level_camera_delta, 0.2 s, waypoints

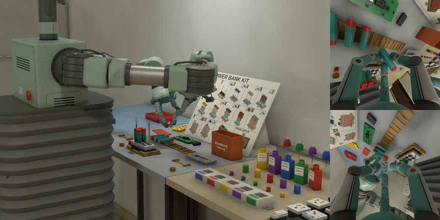R 51 405 2029, -32 79 52, -83 3 -55, 25, tips 0 -21 146, 18 10 147, -18 10 146. L 10 485 2110, 24 89 -40, 97 -26 -1, 19, tips 0 21 146, 14 -9 145, -13 -9 145. Base. Camera 577, 0 20 98, 100 1 0

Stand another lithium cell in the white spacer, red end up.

R492501517493534529500t500500500i500500500m500500500 L497479494469463509485t500494498i498503498m503504498 B500500500
